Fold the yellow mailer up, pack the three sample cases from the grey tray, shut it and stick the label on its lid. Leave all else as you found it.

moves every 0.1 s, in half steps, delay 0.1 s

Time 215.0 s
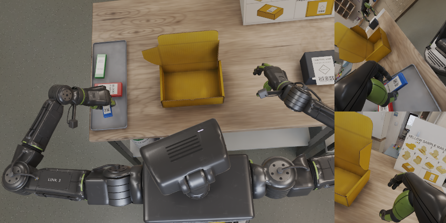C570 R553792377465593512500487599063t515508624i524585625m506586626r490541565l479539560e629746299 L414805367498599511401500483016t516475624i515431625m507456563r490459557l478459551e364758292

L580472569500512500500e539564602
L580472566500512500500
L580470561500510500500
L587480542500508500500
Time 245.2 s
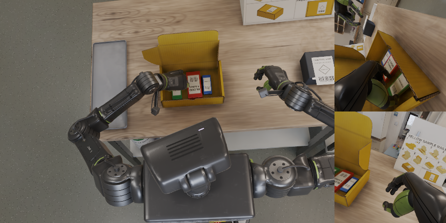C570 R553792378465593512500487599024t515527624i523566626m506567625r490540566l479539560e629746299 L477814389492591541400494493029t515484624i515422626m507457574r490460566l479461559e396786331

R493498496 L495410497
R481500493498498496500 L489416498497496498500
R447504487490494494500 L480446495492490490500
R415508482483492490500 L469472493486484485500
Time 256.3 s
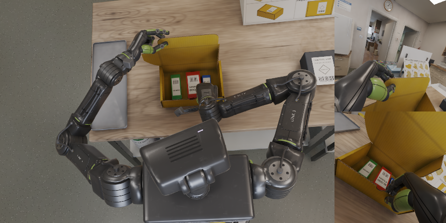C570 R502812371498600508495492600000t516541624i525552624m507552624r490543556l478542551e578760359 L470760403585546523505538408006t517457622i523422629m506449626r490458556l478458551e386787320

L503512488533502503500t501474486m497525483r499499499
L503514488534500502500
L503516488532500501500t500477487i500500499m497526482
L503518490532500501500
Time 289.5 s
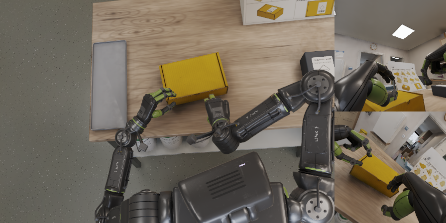C570 R509793351497597524486476596044t515516625i523579626m506573624r490540566l479539560e581729344 L474793364585529545502582443026t515474624i523433625m506433625r490460566l479461560e419811258

Rt500475500i495524499m500470459
Rt500478498i494520497m501480460
Ri495510497
Rm501498491
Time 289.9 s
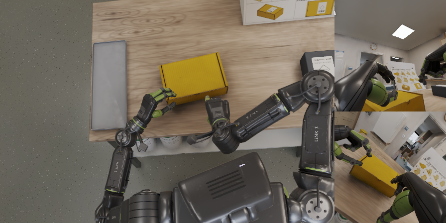C570 R509793351497597524486476596069t515490624i516604624m506543580r490540566l479539560e581729344 L473793364585529545502582443026t515474624i523433625m506433625r490460566l479461560e419811258

Rm500500495
Rm500501496
R524498510t500511501i500488501 L500496504500500504500t500496500i501505500m500504500
R562498530 L495496513499502513500
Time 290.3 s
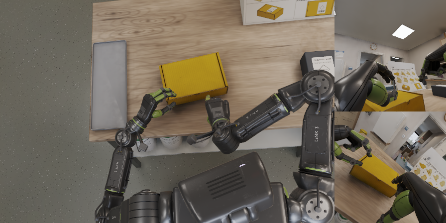C570 R511793352497597524486476596066t515491624i515601625m506544575r490540566l479539560e584729344 L473793364584530544501582443024t515473624i524434625m506433625r490460566l479461560e418810259

R590498544t500514500i500488500e609494469 L493494519497504521500t500496500i500505500m500504500
R600498547t500512500i500490500e621492458 L494494522496504523500t500496500i500505500m500504500
R599498545t500513500i500488500e615498447 L494494522497502521500i500505500m500504500
R596498545t500514500i500488500e610502440 L491494523498502522500t500496500i500505500m500505500
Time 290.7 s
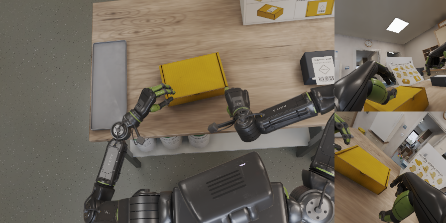C570 R531793363497597524486476596040t515509624i515584626m506544574r490540566l479539560e609728335 L472792369580544541486580441013t515468624i524441626m506439625r490460566l479461560e408802266

R596500545t500512500i500489500e600506434 L489494522498502522500t500496500i500506500m500505500
R595498547t500510500i500488500 L489492522497502521500t500496500i500506500m500505500
R598498546t500508500i500495500 L489494522497502521500t500496500i500506500m500505500
R598498546t500503500i500495500 L491494520498504522500t500496500m500505500
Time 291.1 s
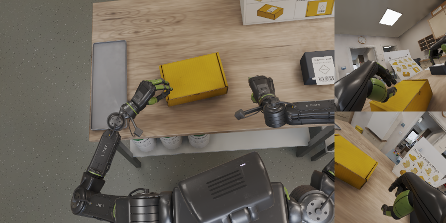C570 R552793373497597524486476596020t515522624i515570626m506544574r490540566l479539560e629730320 L469792375572557539472575440002t515463624i524448626m506445625r490460566l479461560e400792274

R597500529509502501500t501507499i501489498m500500499r500500499l500500499 L492494521498504522500t500496500m500504500
R598506500524502503500t500503500i500497500m500499500r500501500l500501500e568538405 L491494523497502521500t500496500
R588508478530502504500t501512497i501489497m500500499r500500499l500501499 L492494518498502520500m500501500
R569506474527504505500t499500501i499504501m500500501r500500501l500500501 L493494512498502515500t501491497i498505498m500505498r500499499l500500499
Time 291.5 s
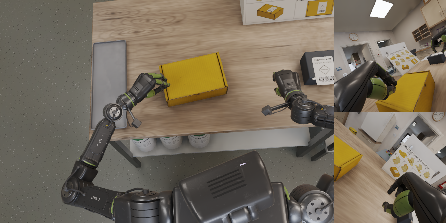C570 R573794376496593537487462592009t515529624i516563625m506543574r490541566l479539559e643738300 L467792380563569536459568440000t515460625i524449626m506449625r490460566l479461560e396784281

R553506478524504503500 L495496509497500512500t502479491i496511495m499511494r500500497l500500498
R546506481522502502500 L496498511498500511500t503475488i496512494m499512493l501500497
R549506480522502502500t500498500 L495496513500502512500t502483493i498509496m499508496r500500497l501499497
R551504481521502503500 L496496511498502511500t501493497i500504498m501503499r500500497l501499497
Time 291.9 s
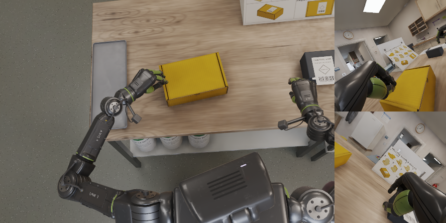C570 R585796372495585553490447584013t515527625i515567626m506543575r490540567l479539560e649745284 L466792382557575534453564439000t514455623i523450625m504453624r491460563l479461557e395780285

R550504478521502503500 L495496509498502511500t501501500i501501500m502498501r500500497
R550506478522502502500 L495496509500502512500r500500497l500500498
R549506480522502502500 L495496509498500511500t499500499r499499498
R551506481521502503500 L494496510499500509500l499499499
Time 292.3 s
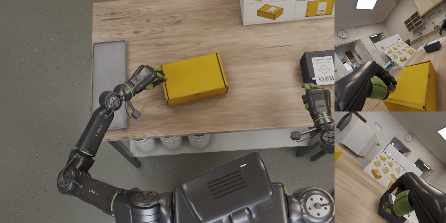C570 R596797368495575566493434574014t515526624i515567626m506543575r490540567l479539560e651747270 L465791385551580532447559439000t516458623i524449626m506451625r490460559l479460554e395777289

R551506481523502504500e503496464 L494496510498502511500r499499500l500499500
R549506480522502502500e501492475 L497496510498502511500r500499501
R549506480522502502500e500492484 L497496510498500511500
R548506482524502503500 L496496511498500511500
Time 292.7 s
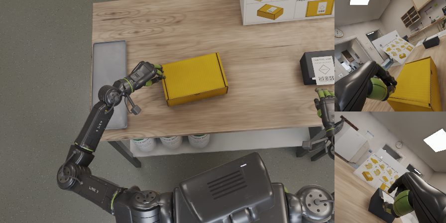C570 R607798365495563578495422562014t515526624i515567626m506543575r490540567l479539560e651746263 L464791387545584531442554439000t515458623i524450626m506451625r490459560l479459554e395776292

R548506482522502502500 L494496510500502512500l500501501
R549506480521502503500 L495498509500502512500i499502499
R540516496519500504500 L495496513499502513500
R522536525513500501500 L494494518497502517500
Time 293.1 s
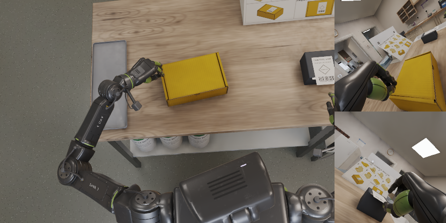C570 R617800362494549587497413549014t515526624i515567626m506543575r490540567l479539560e651746264 L463791390537588530436548439000t515458623i524450625m506451625r490459560l478460555e396774296

R509538536 L494496518498502515500
hold
R499502502 Lt500498500
L497494493500500500500
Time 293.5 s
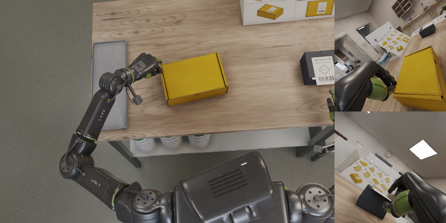C570 R619806368495547588497412547014t515526624i515567626m506543575r490540567l479539560e650748274 L462791393532591528433542439000t515458623i524450625m506451625r490459560l478460555e397773299

hold
hold
L500500500
Lm500501500
